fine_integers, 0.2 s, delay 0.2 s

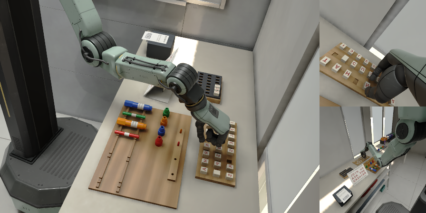R 745 -137 55, 0 1 -100, 99 13 0, 9, tips 19 36 149, 21 76 150, 8 53 90, -14 49 80. Base. Camera 767 -869 805, -20 72 -67, 93 36 11
74548,-13664,5542,-20704,-23563,-37,900,1949,3627,14870,2082,7596,15026,781,5279,8992,-1353,4862,7950,0,0,0

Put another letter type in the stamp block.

74542,-13594,5180,-20770,-23592,-20,872,1899,3638,14877,2022,7584,15045,778,5275,8999,-1353,4862,7961,6,0,4
